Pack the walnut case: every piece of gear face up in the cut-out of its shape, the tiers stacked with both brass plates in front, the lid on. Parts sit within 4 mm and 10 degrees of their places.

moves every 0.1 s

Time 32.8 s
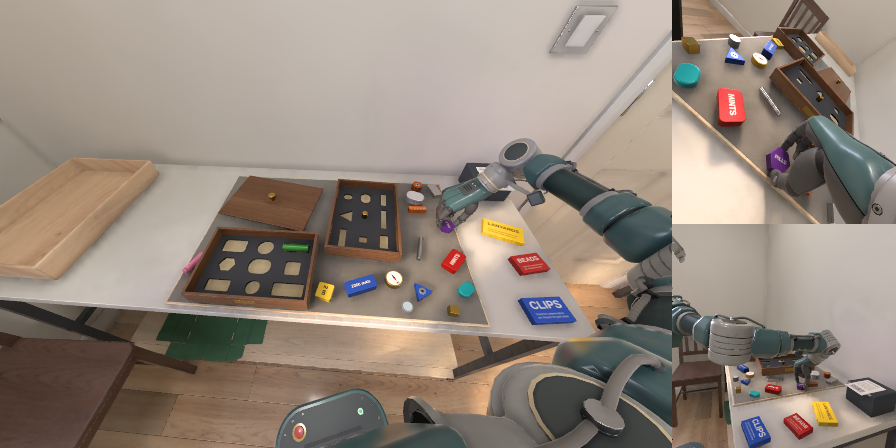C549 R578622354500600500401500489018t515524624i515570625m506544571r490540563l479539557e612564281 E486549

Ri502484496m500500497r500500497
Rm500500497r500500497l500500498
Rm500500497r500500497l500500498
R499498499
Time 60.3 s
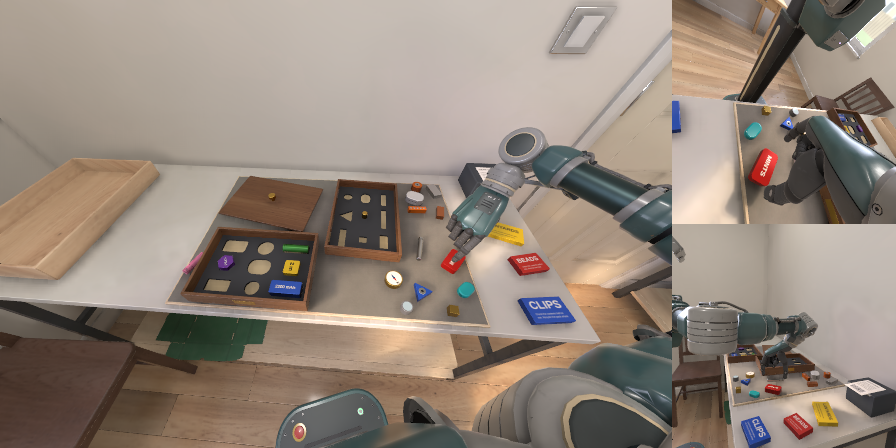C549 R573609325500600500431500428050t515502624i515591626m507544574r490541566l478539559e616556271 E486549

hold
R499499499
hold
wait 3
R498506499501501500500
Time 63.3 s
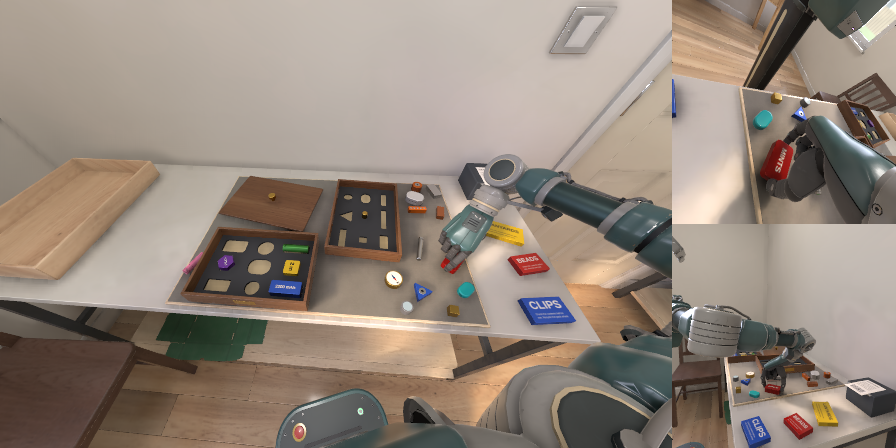C549 R572622325500600501430500428037t515511625i515582626m507544566r490540559l479539554e616557272 E486549

R499487499m500500497r500501498l500501498
R498475499
R494466499500501500500
R478469501500504501500m500501499r499501499l500501499
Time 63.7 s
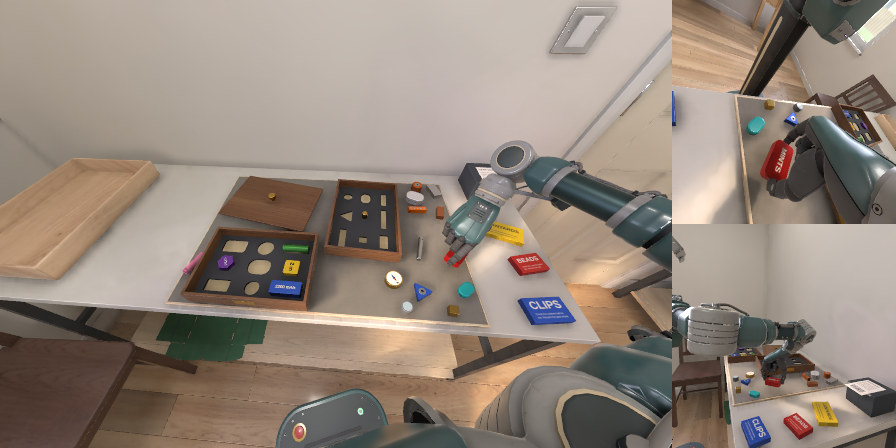C549 R571613325500600501430500429037t515511625i515582626m507544563r491541557l479540552e616557271 E486549

R461478503500507501500
R450489504500508501500
R446496504500509502500t500518498r500501499l500501500
R445499503500510502500e491501520
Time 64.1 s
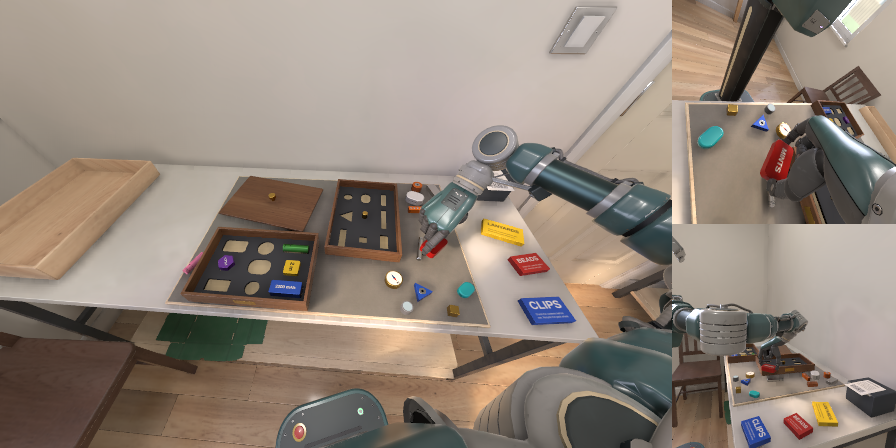C549 R553607327498600501422499437038t515511625i515582626m507545563r490542557l478541551e614558278 E486549

R445499503500510502500e490501521
R445499503500510502500e488502522
R445500504500510503500e486502524
R445500504500510503500
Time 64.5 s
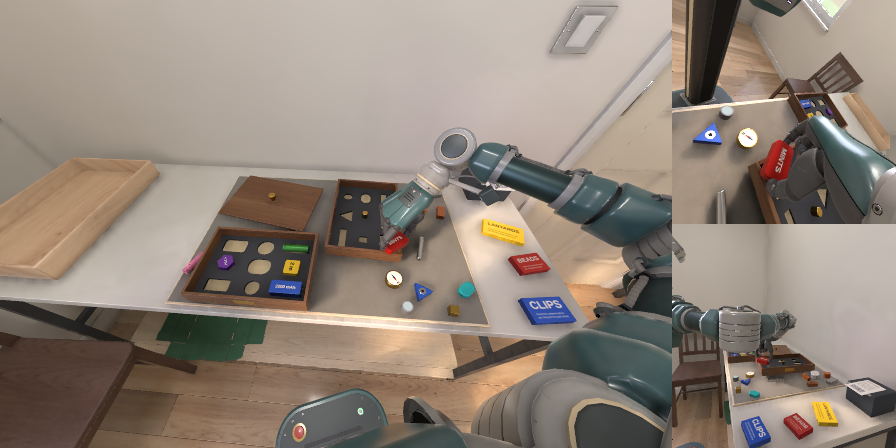C549 R530607329496600500414497449037t514511625i515582626m507545563r490542556l478542551e608558288 E486549

R445500504500510502500
R446500504500510502500
R445500504500509502500
R445500503500509502500
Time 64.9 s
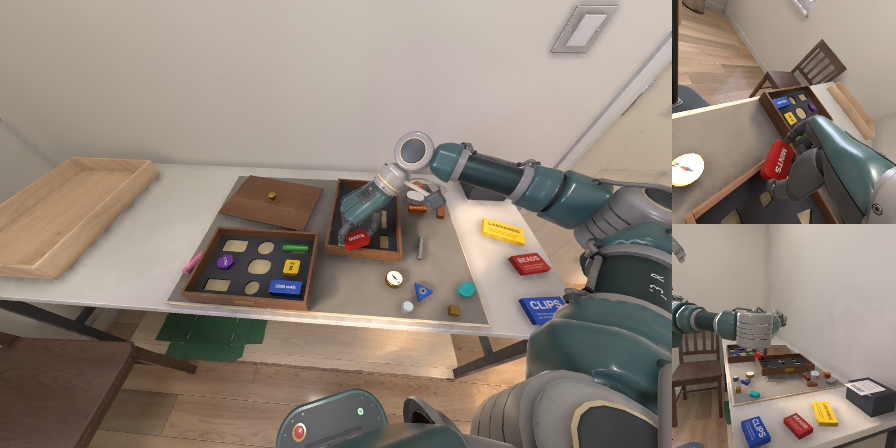C549 R507607331494600500408494461037t514511625i515582626m507545563r490542556l478542551e599559299 E486549

R445500504500510502500e472500527
R445500504500510502500e472499525
R445499504500510503500e468498525
R445500504500510503500
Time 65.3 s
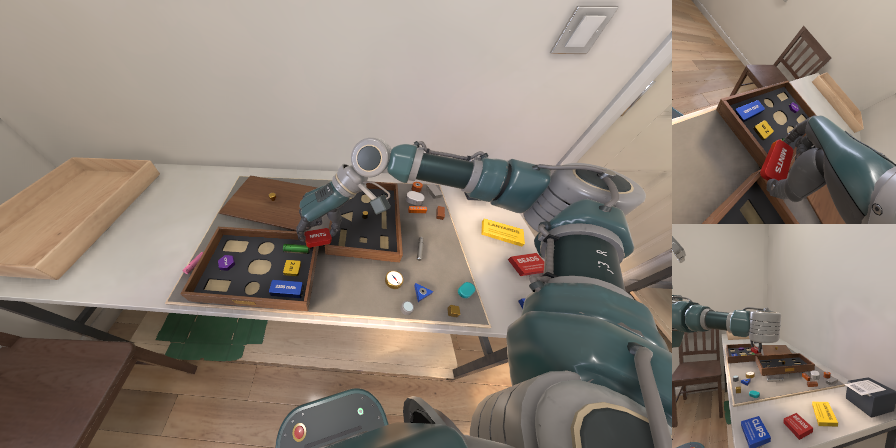C549 R484607332491600500404491474037t514511625i515582626m507545563r490542556l478542551e587559311 E486549

R446500504500510502500
R445500504500510502500
R445500504500510502500
R445500504500510502500e458496517
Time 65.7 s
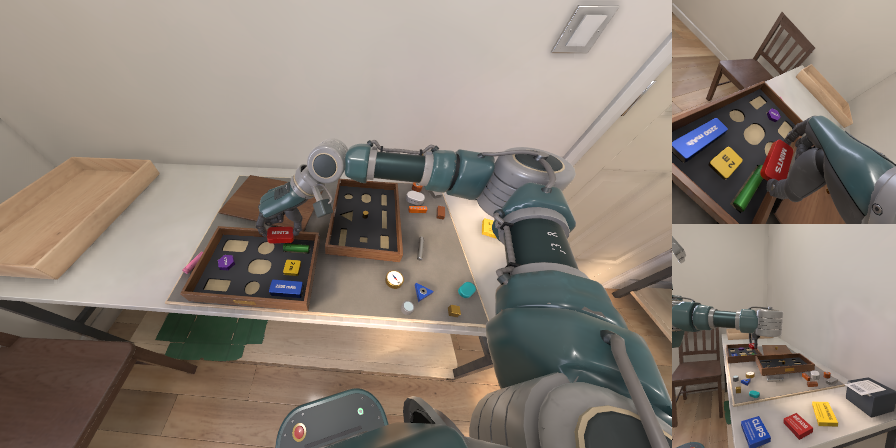C549 R461607334488599500401489489037t514511625i515582626m507545563r490542556l478542551e570558320 E486549

R446500504500510502500e456493515
R446500505500510502500e454493513
R449503504499509502500
R459510504500507502500
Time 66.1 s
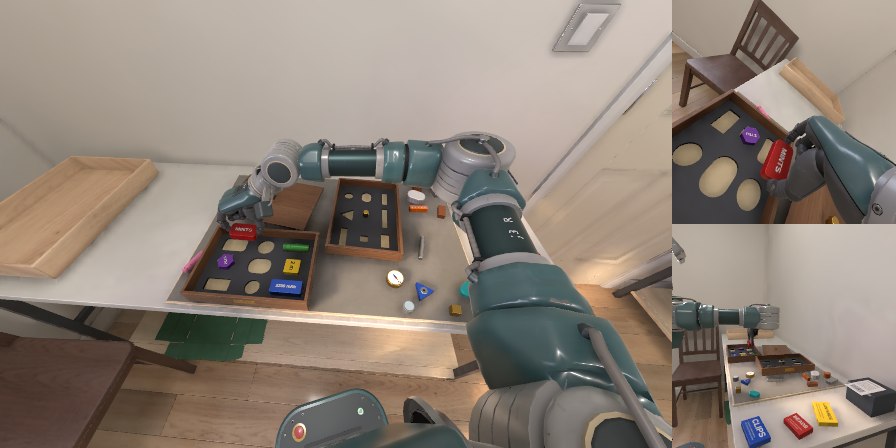C549 R439606336486599500401486502037t514511625i515582626m507545563r490542556l478542551e551555326 E486549

R471519502500506501500
R485521501
R494516500
R499509500
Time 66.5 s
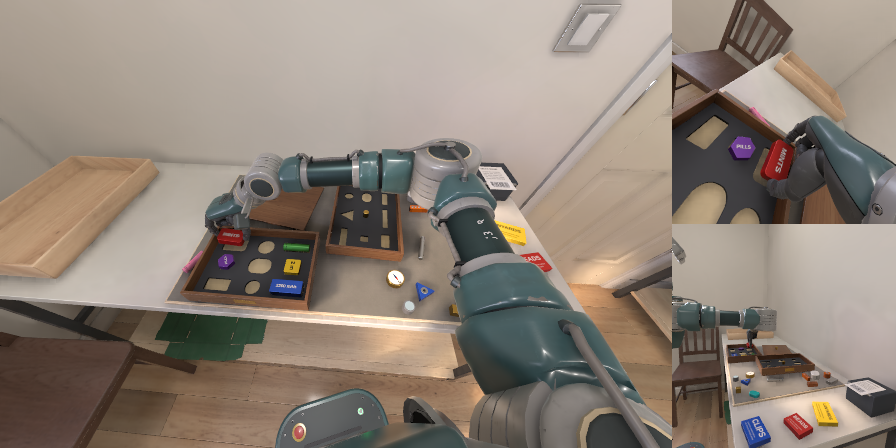C549 R431614337485599500401485508037t514511625i515582626m507545563r490542556l478542551e543559326 E486549

hold
hold
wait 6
R499501498
R499502497500501500500
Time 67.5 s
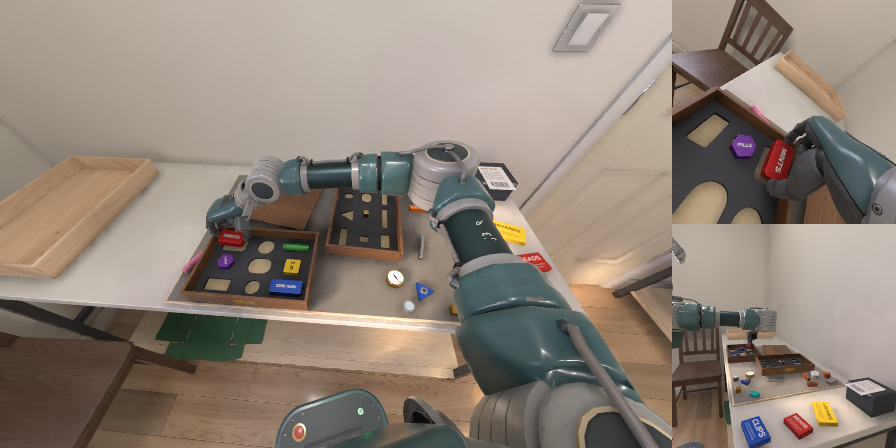C549 R431615337485599501401485508037t514511625i515582626m507545563r490542556l478542551e543559326 E486549

R499503496500502501500
R500502497
R500504498
R500505499
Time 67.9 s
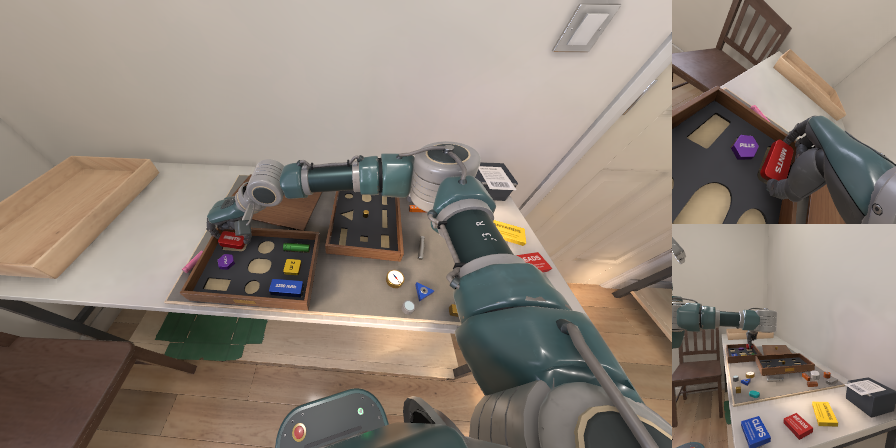C549 R431616336484599501402484509037t514511625i515582626m507545563r490542556l478542551e544560326 E486549

R501506499
R501505498t501513499i501487499r500501500
R501503498t500505500i500496500r500501500
R500501499t500499500i500501500r500499500
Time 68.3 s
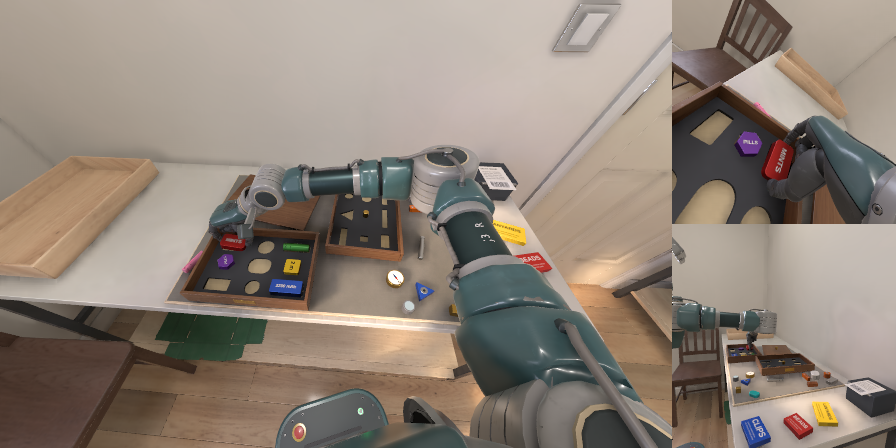C549 R431618336484599501402484509038t514511625i515583626m507545563r490543556l478542551e544561326 E486549

Ri500501500r500499500
Rt500498500i500501500
Rt500497500i500502500
Rt500495500i500503500
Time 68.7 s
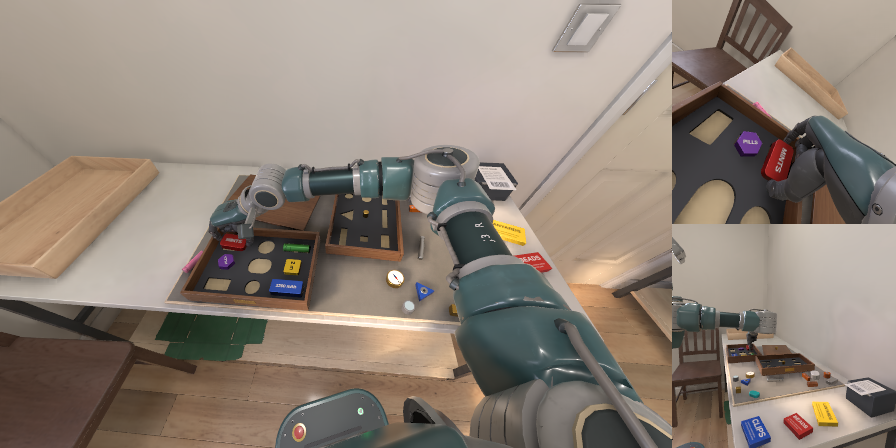C549 R431618336484599501402484509041t514509625i514585626m507545563r490542556l478542551e544561326 E486549

Rt500495500
hold
Rt500496500
hold
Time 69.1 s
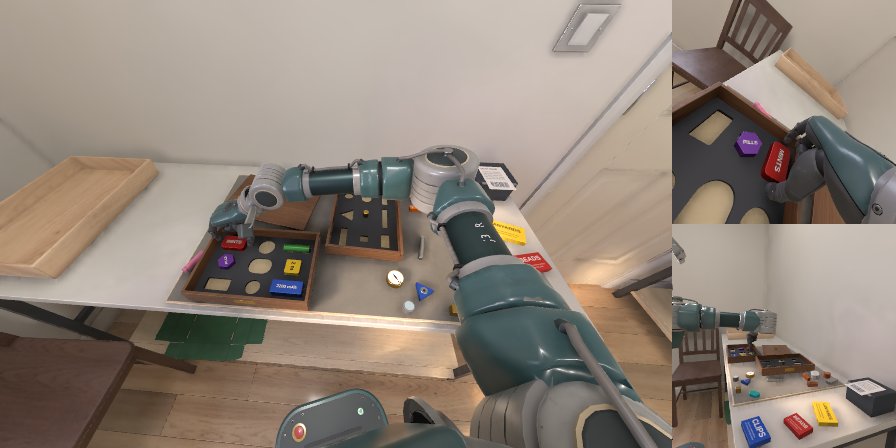C549 R431618336484599501402484509046t514506625i514588626m507545563r490542556l478542551e544561326 E486549

hold
hold
hold
Rt500499500
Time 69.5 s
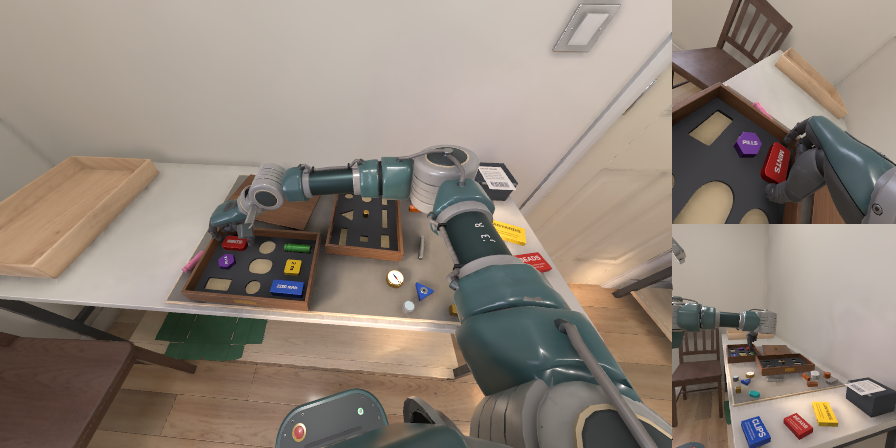C549 R431618336484599501402484509047t515504625i514588626m507545563r490542556l478542551e544561326 E486549

hold
R499500499501500500500t500500499
R499496499
R499491498m500499511r500498510l501497509
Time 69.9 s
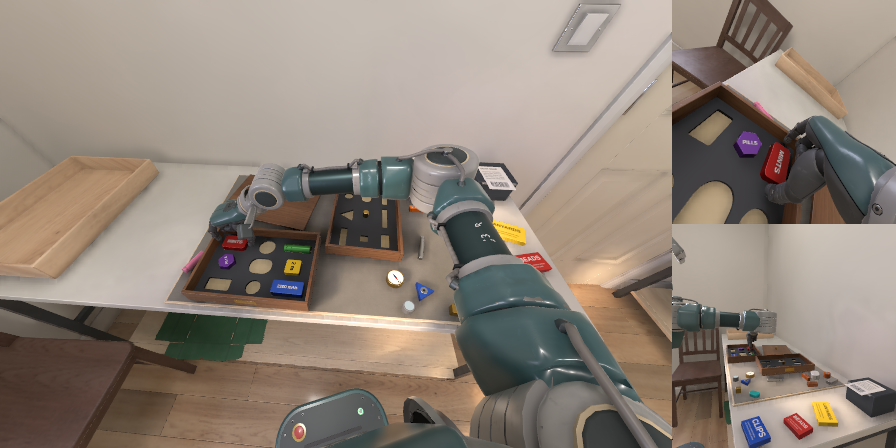C549 R431618336485599502402485509047t515504624i514588626m507545563r490542556l478542551e544561326 E486549

R500483498t500501500
R502478500l501498507
R516479507499502500500r500500502l500500502
R532485514499504499500t500504501i500498500m500500501e528489497
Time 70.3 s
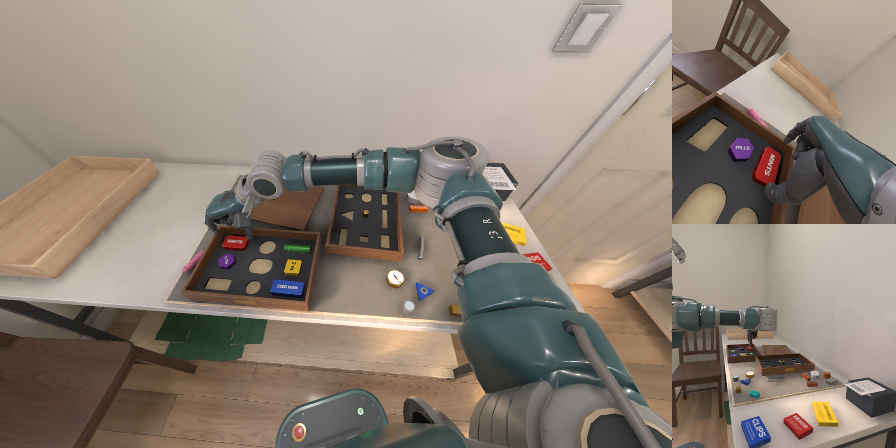C549 R434610337485599501402484510046t515505624i514588626m507544574r490540566l479539560e547557326 E486549

R544492519499506498500t500509500i500493500
R548496520499506498500t500502500i500498500
R549499521499506498500t501505500i501496500l500500499
R548499521499506498500t500501500l501500500
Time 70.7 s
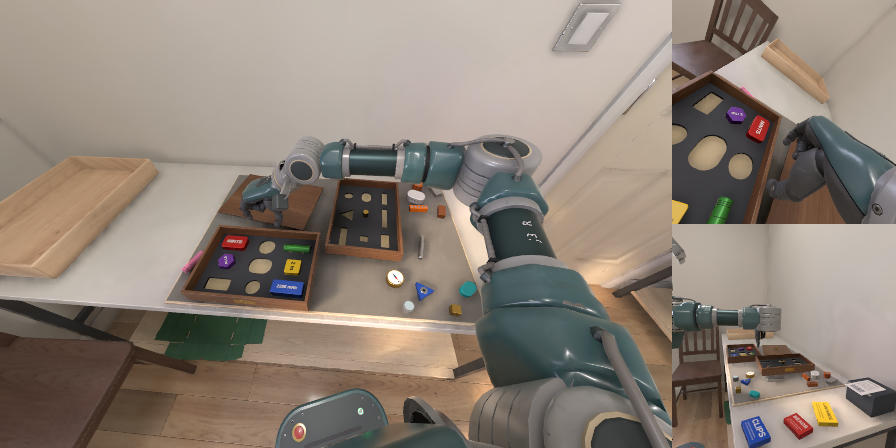C549 R454608346487599501403487519038t515510624i515584626m507544574r490540566l479539560e563555323 E486549

R548499521499506498500t500504500i500496500e535499487
R548499521499506498500t500503500i500495500e533498486
R549499521499506498500t500504500i500495500e531500485
R549499521499506498500t500501500i500498500e530501484
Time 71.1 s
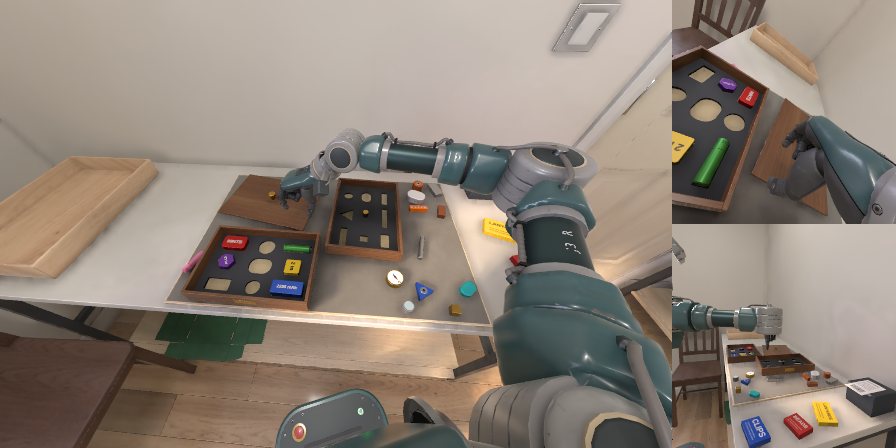C549 R472608355489599501404489527032t515514624i515579626m507544574r490540566l479539560e578555316 E486549

R549499521500506498500t501508499i501492499m500500499r500501499l500500499e526503484
R548499522500506498500t500501500i500499500m499500500r500501500l499500500e525501484
R548500521499506498500t500504500i500496500e521502485
R548498521499506498500t500498500i500503500m500500501r500500501l500500501e519500486
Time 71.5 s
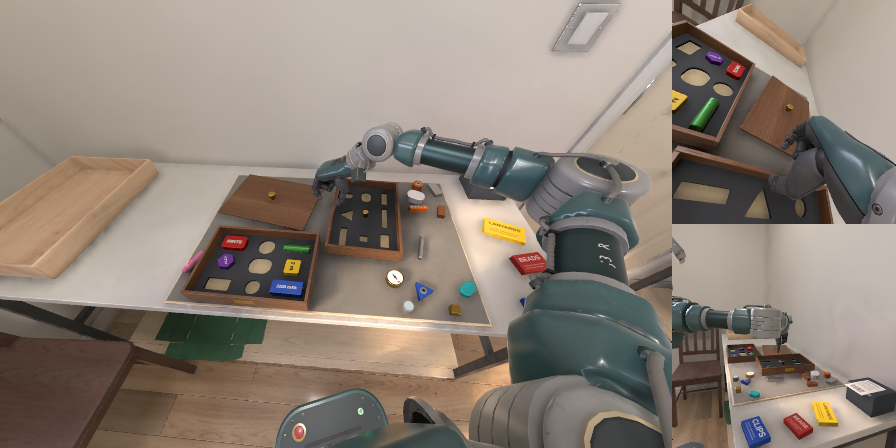C549 R495607365492600501407492536026t515518624i515574625m506543574r490541566l478539559e588556310 E486549

R549499521499506498500t500499500i500502500
R549498522500506498500
R548499521500506498500
R548499521500506498500
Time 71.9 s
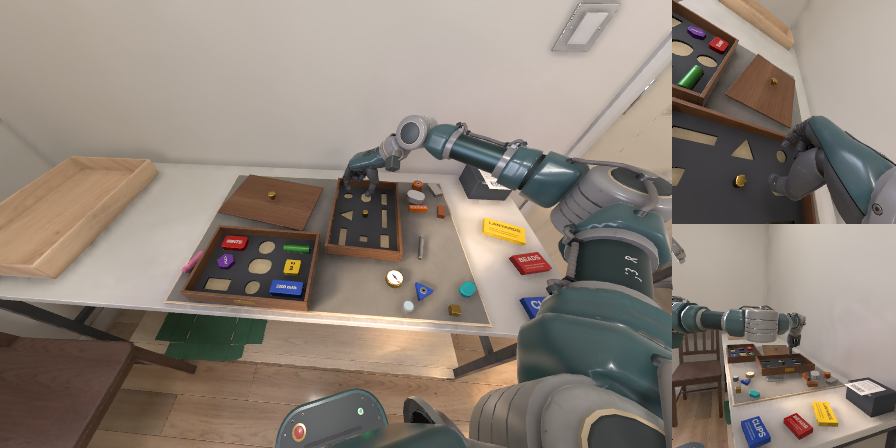C549 R516607375494600501411494544027t515517624i515576625m506543574r490540566l479539560e595556304 E486549

R549499521500506498500e508500493
R549498521500506498500e506497495
R548498521500506498500
R548499521500506498500
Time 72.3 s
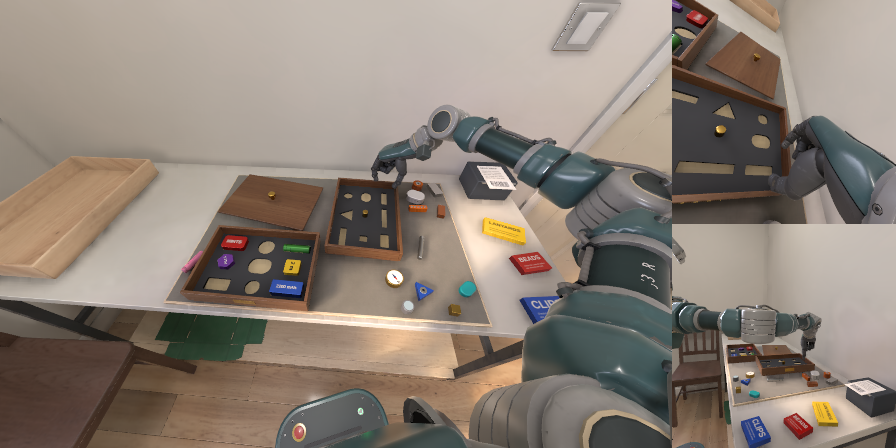C549 R537607385497600501415497552027t515517624i515576625m506543574r490540566l479539560e598556301 E486549

R548499521500506498500
R548498520500506498500
R544498519500506498500
R538498517500505498500e492498508
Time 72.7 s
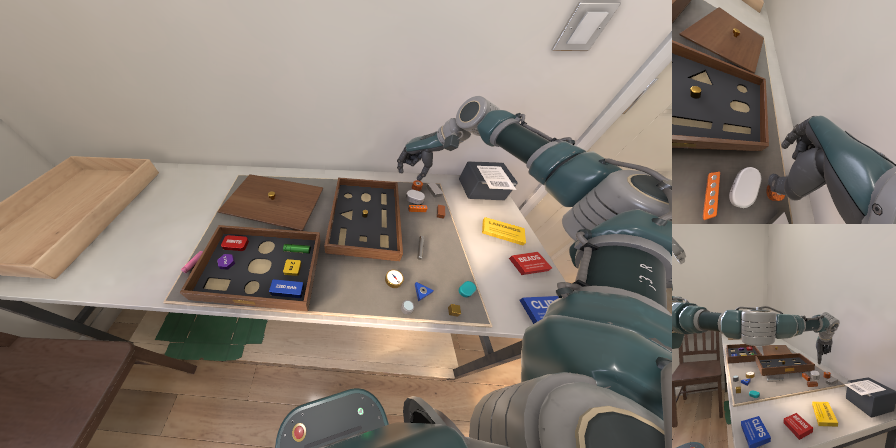C549 R557606394499600500420499559027t515517624i515576625m506543574r490540566l479539560e597557302 E486549

R527499512500504499500
R517498507
R508499502500501499500
hold
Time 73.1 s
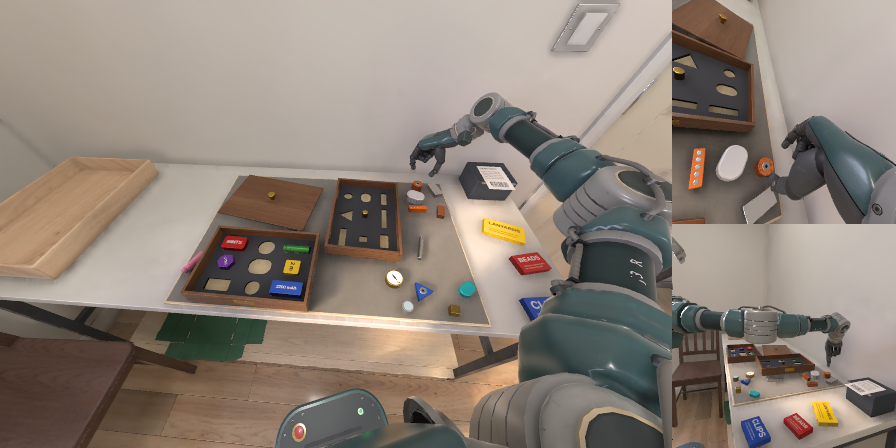C549 R566607398500600500422500562027t515517624i515576625m506543574r490540566l479539560e595557303 E486549

hold
hold
hold
hold
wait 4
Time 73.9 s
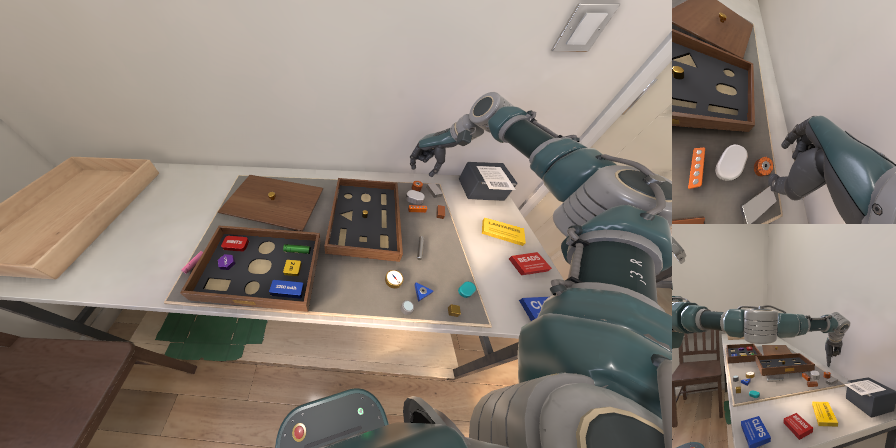C549 R566607398500600500422500562027t515517624i515576625m506543574r490540566l479539560e595557303 E486549

R499506499
R499513499
R499522499
R500527499
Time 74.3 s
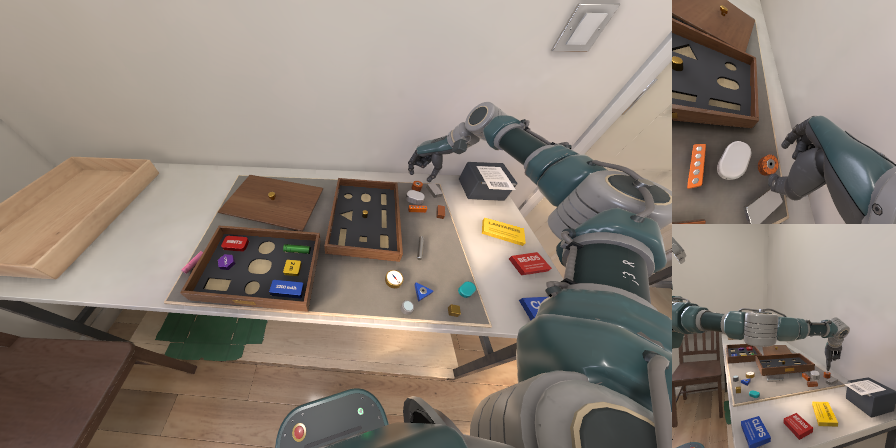C549 R566614398500600500422500562027t515517624i515576625m506543574r490540566l479539560e595559304 E486549

R500525499t500505500i500495500m500500499r500500499l500500499
R500518499t500501500i500499500m499500500r499500500
R499508498t500505499i500495499m500500499r500500499
Rt500499500i500501500m500500501r500500501
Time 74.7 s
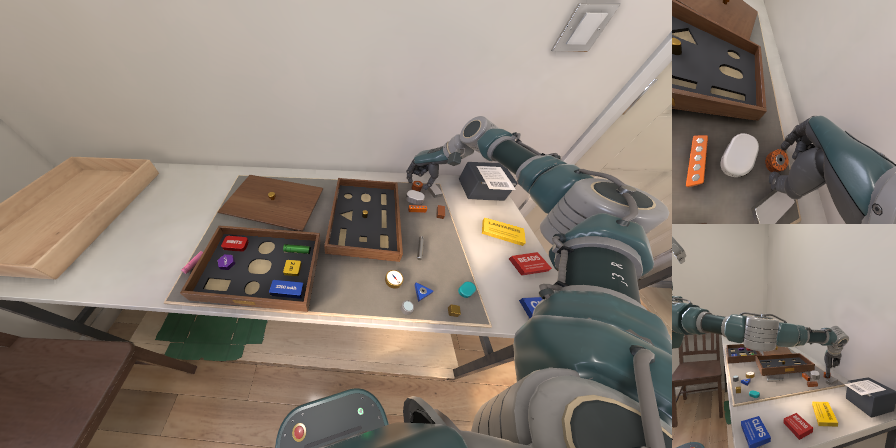C549 R566620398500600500422500562022t515521624i516573625m506543574r490540566l479539559e594562304 E486549

R499499498
Rt500501501i500499501l500500501
Rt500507500i500492500
Rt500502500i500498500
Rt500508499i500492499m500500498r500500498l500500499
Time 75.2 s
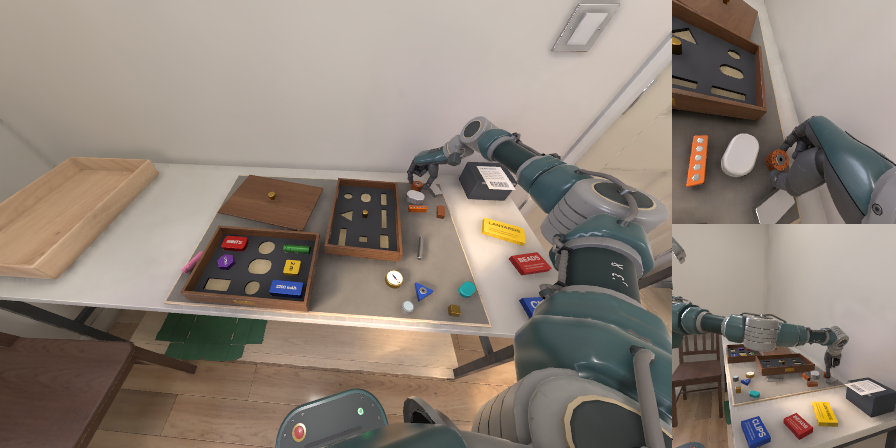C549 R566621398500600500422500562018t515523624i516570626m506543575r490540567l478539560e594562304 E486549

Rt500502499i500497499m500500499r500500499
Rt501508499i501490498m500500498r500500498
Rt501514497i502485496m500500497r500500497l501500497
Rt501517496i502483495
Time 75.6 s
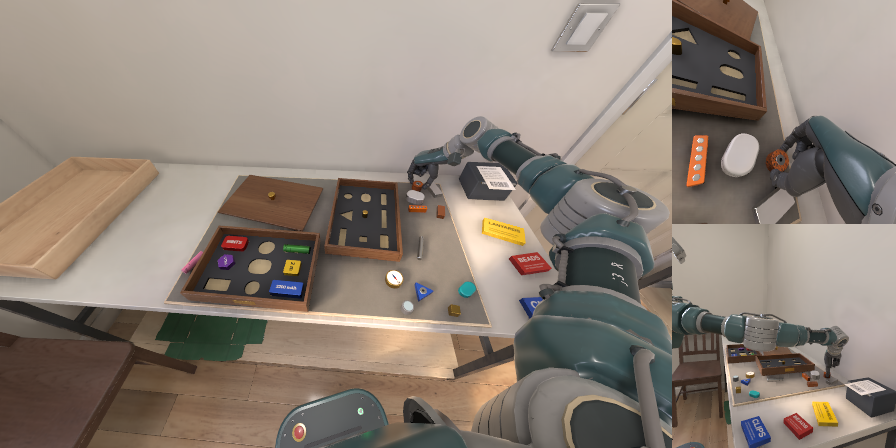C549 R566621398500600500422500562016t515525624i516567625m506543572r490540564l478539558e594562304 E486549

Rt501517495m500500497r500500497
Rm500500497r500500497l501501498
Rm500500497l501501498
Rm500500497r500500497l500501498
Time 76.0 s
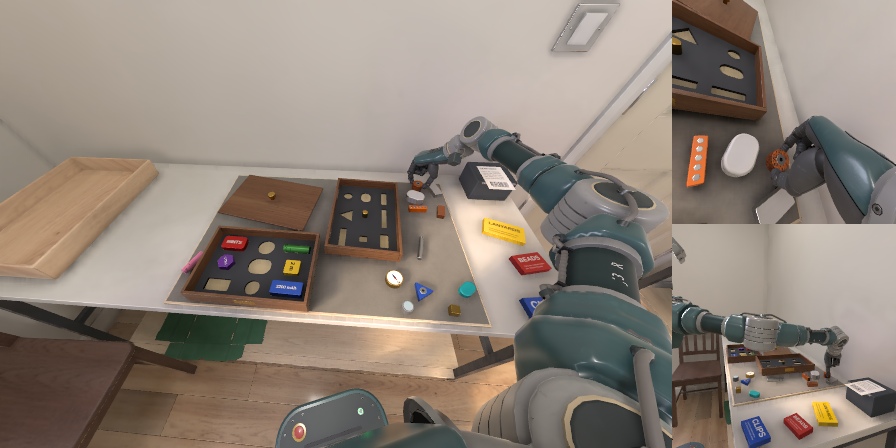C549 R566621398500600500422500562015t515525624i515567625m506544569r490540561l479540555e594562304 E486549

hold
R499498499m500500497r500501497l500500498
R499493499
R499486498m500500497l500501498
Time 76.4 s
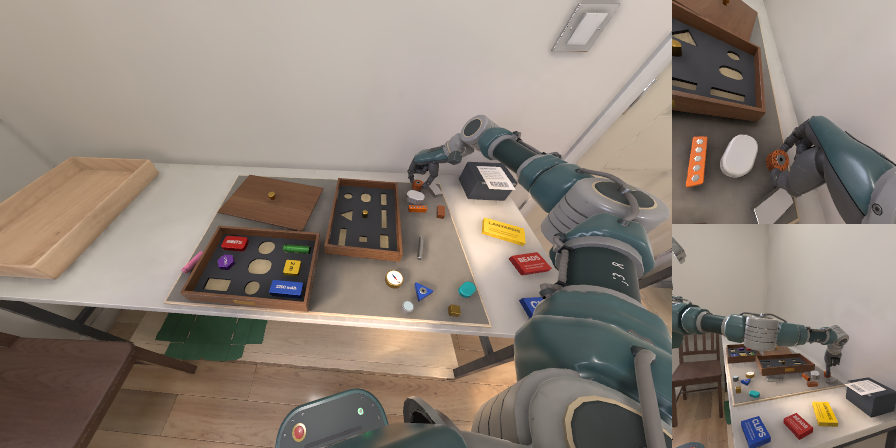C549 R566619398500600500422500562015t515525624i515567625m506544565r491541558l479540553e594562304 E486549

R498473497m500501498r499501498
R494463494e505484496
R480468484
R465480473r500502499l500501499
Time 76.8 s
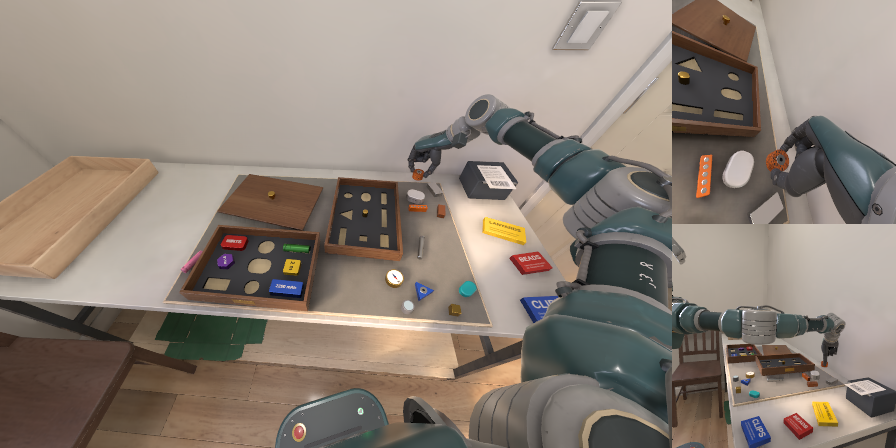C549 R560606394500600500422500562015t515525624i515567625m506545563r490542556l478541552e597556301 E486549

R457491467500499500500
R455496465
R454500464500499500500
R454500464e505497493
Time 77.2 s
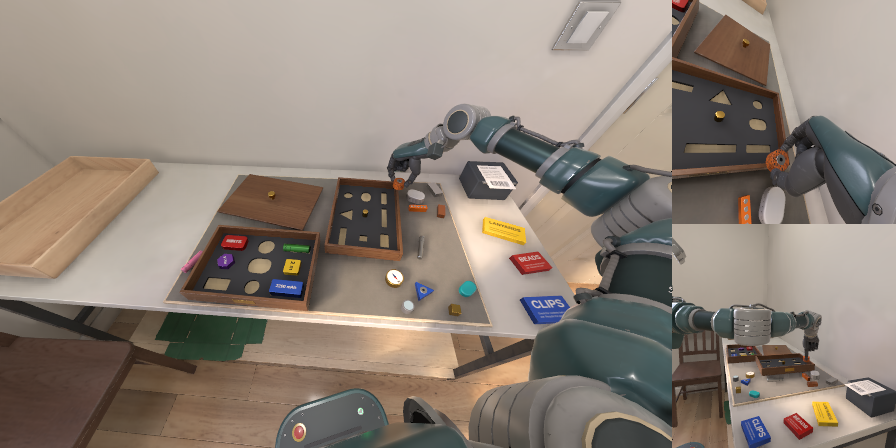C549 R542605380501600501421500562015t515525624i515567625m506545563r490543556l478542551e603555295 E486549

R454500465500499500500e502496497
R454499465e500497500
R454500465499499500500e498497502
R454499465
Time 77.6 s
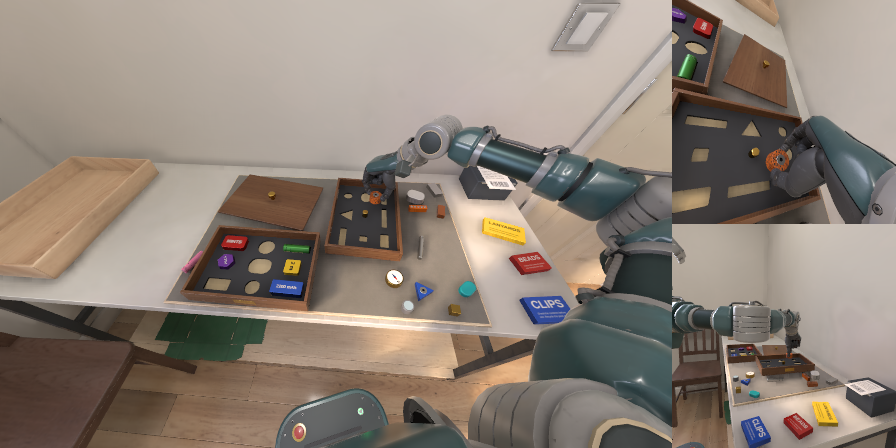C549 R523605365501600500420500561015t515525624i515567625m506545563r490543556l478542551e603553295 E486549

R454499464500499500500
R454499464500499500500
R454500465
R454500465499499500500
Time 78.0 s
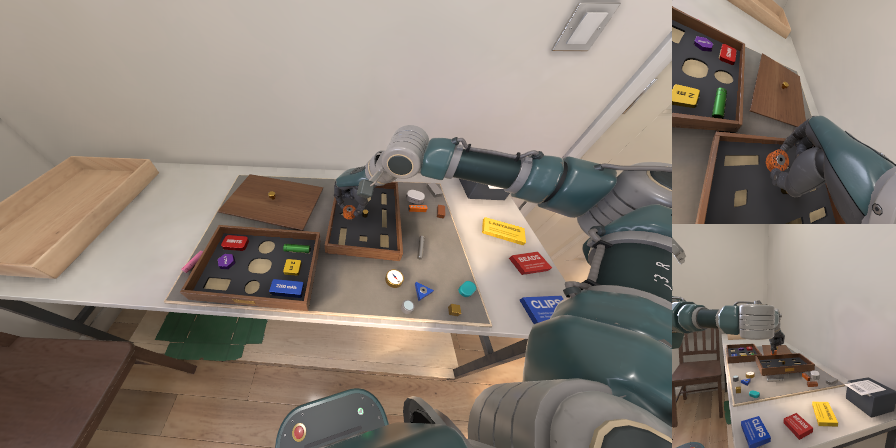C549 R506605352501600501420500560015t515525624i515567625m506545563r490543556l478542551e599553300 E486549

R454500464e481496519
R454499464500499500500e477494521
R454499465
R454500465500499500500
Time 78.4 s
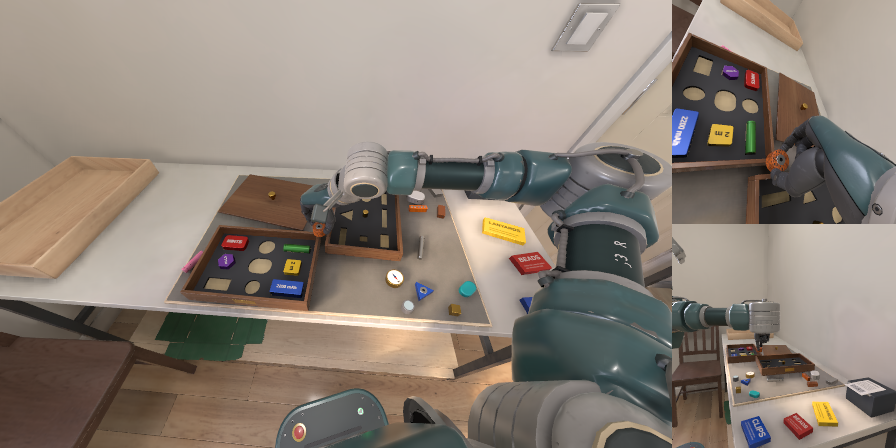C549 R485605336501600500419501559015t515525624i515567625m506545563r490543556l478542551e589551309 E486549

R454500464
R454500464
R454499464500499500500e455499523
R454500464e451498521
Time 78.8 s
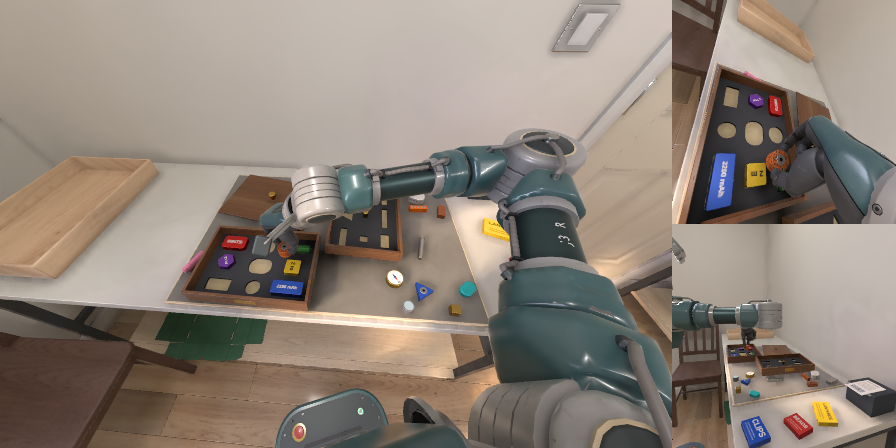C549 R466605321501600500418501557015t515525624i515567625m506545563r490543556l478542551e571552320 E486549

R455501465e446498517
R457504467e448502514
R466512474500499500500e458508509
R477520481e471513505
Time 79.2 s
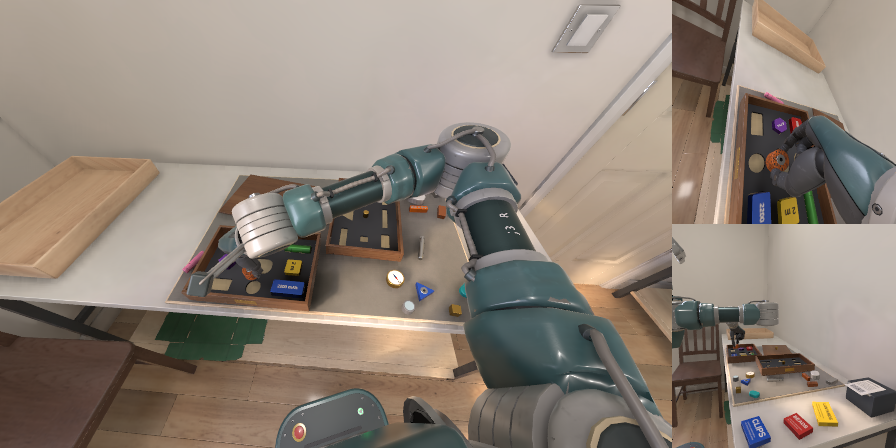C549 R451609309501600500418501557015t515525624i515567625m506545563r490543556l478542551e550552326 E486549

R489523490
R496517496
R498509499
hold
